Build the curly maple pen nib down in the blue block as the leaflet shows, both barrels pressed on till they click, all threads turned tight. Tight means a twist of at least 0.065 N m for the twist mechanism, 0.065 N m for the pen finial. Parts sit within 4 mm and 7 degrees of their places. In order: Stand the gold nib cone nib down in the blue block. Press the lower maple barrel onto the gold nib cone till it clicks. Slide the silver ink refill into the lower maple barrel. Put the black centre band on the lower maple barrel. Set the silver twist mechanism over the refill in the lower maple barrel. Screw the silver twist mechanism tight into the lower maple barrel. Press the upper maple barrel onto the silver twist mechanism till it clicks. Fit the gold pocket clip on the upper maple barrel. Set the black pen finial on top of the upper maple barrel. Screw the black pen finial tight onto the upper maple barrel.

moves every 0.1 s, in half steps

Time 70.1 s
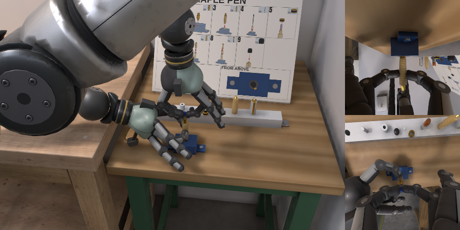C537 R506620405508600502598492484001t500487629i523582643m500506630r477582643e532504353 L506632407592538501503491600008t500515628i523400631m500489630r477400631e365585404

Lt500484489i500506505m500528478r500506505
Lt500484489i500506505m500528478r500506505
Lt500484490i500507505r500507505
Rt500502499m500496497 Li500507504r500507504
R499498498t500501500m500498499 Li500507504m500529478r500507504
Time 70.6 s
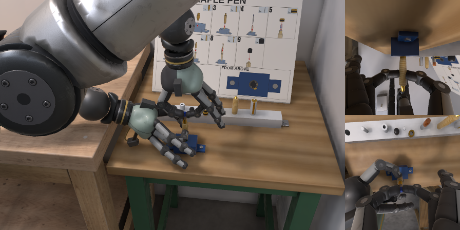C537 R506620405509600502598492484002t500487629i523582643m500506630r477582643e532503353 L506632407592538501503491600007t500514628i523411639m500489630r477411639e365585404

Rt500499500m500501500 Li500507504r500507504
Li500507504r500507504
Rt500499500m500501500 Li500507504r500507504
Rt500499500m500501500 Li500507503r500507503
Rt500496500m500503500
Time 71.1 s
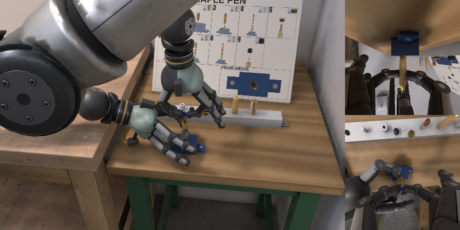C537 R506620405509600502598492484005t500485629i523582643m500508631r477582643e532503353 L506632406592538501503491600007t500514628i523421644m500489631r477421644e365585404

Rt500492500i500507496m500508500r500507496
Rt500491500i500512493m500511500r500513492
Rt500495500i500513492r500513491
Rt500499500i500511492r500512491
Rt500501500i500509493r500509493
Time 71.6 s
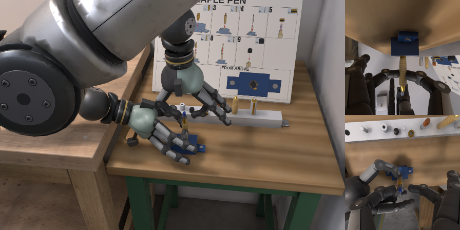C537 R506620405509600502598492484023t500478629i523597634m500519631r477598633e532504353 L506632407592538501503491600007t500514628i523423645m500489631r477423645e365585404

R498494499500502500500i500507495
R498478499500514500500t500501500
R498462499501528502500r500501499
R500458500502534501500
R504464505502536501500
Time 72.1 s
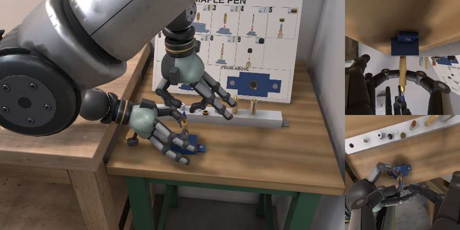C537 R507613405508600501593493463023t500479629i523602630m500519631r477602630e531501350 L506632407592538501503491600007t500514628i523423645m500489631r477423645e365585404

R509478516501536502500
R513490529501536502500
R517498537501536502500
R519502536501534502500
R519502536502534501500
